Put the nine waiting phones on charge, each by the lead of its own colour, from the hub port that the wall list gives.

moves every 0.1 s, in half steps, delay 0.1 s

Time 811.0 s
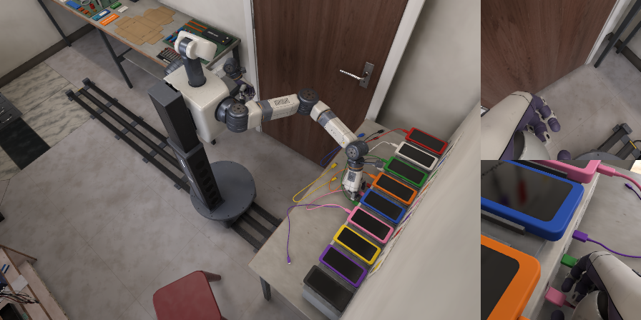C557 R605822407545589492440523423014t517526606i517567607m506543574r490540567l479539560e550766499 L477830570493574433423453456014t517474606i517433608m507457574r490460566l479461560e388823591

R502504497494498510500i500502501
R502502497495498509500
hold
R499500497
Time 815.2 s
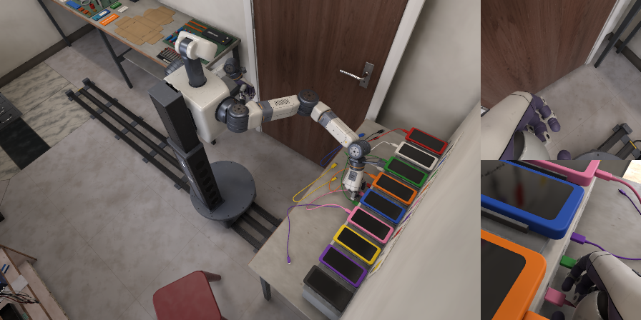C557 R604822407541591488438518424015t516526606i517568607m507543570r490540561l478540555e550767499 L478830570493574433423453456014t517474606i517433608m507457574r490460566l479461560e388823591

R486492513i500499500r500500502l500501503
Rr500500502l500500502
Rr500500502
R500500500r500500502
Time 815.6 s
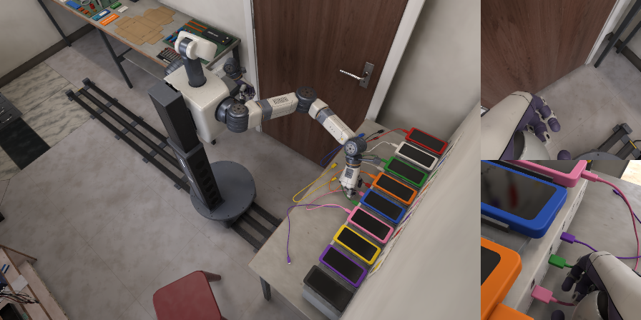C557 R601820410541590488438518424014t517526606i517568607m507543574r490540564l478539559e549766503 L477830570493574433423453456014t517474606i517433608m507457574r490460566l479461560e388823592

R495496497m500500501
R473480480t500503499i500496499m500500499l501500499
R448462461t500501500i500499500m500500501l501500500e508468498
R443434467t501505499i501495499m500500499r500500499l500500499
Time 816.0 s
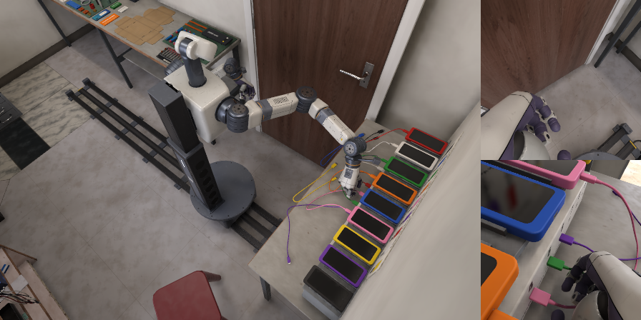C557 R599819408541591488438518424013t517527606i517567607m507543574r490540566l479539560e549766503 L477830570493574433423453456014t517474606i517433608m507457574r490460566l479461560e388823592

R447414488t500499501i500501501m500500501r500500501l500500501
R453400501500504500500
R452400503499508502500r500500501
R448406493498512503500e498456508
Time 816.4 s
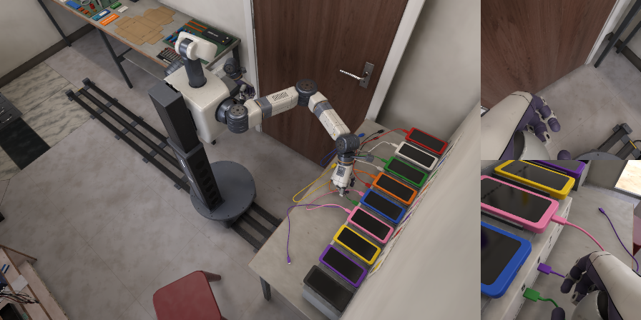C557 R588802404541590488437518424011t517528606i518566608m507543574r490540566l479539560e549755505 L477830570493574433423453456014t517474606i517433608m507457574r490460566l479461560e389823592

R442412485497518505500l500500499e500458500 Le497498498
R435422477499524506500
R428430468498526508500
R426454453496526507500
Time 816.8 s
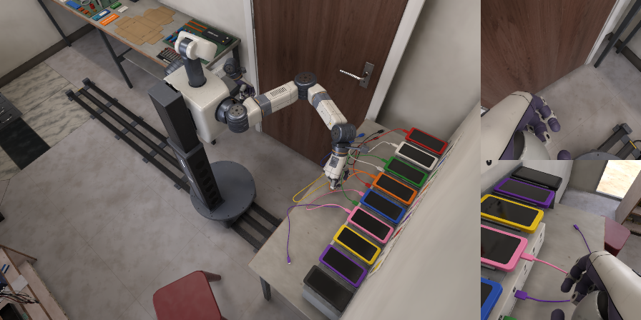C557 R575784401536591482428516432012t517527606i518566608m507543574r490540566l479539560e549747506 L477830570493574433423453456014t517474606i517433608m507457574r490460566l479461560e388823591

R424480436496526507500e521494452
R425504425499526506500
R427516421499524506500
R428520420497524505500
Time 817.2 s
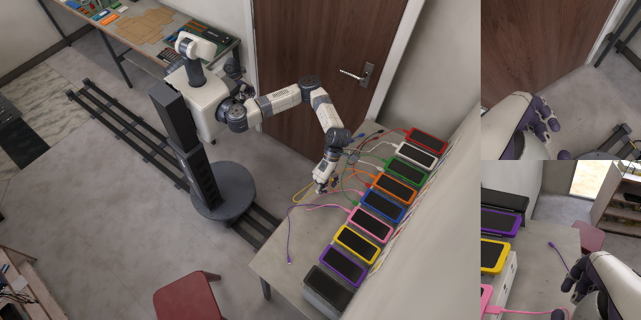C557 R560778389528592474416511447013t517527606i518566608m507543574r490540566l479539559e553745496 L477830570493574433423453456014t517474606i517433608m507457574r490460566l479461560e388823591

R430520421496524507500
R428520420496524507500e516512417
R428520420497522505500
R429520422497522505500
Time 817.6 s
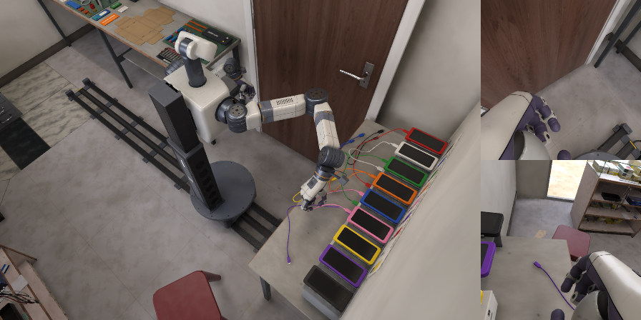C557 R545782372519593468408506462013t517527606i518566608m507543574r490540566l479539559e558749480 L477830570493574433423453456014t517474606i517433608m507457574r490460566l479461560e388823591

R431522423497522505500
R433530424497522505500
R438544427497520505500e493516420
R456568445498514503500
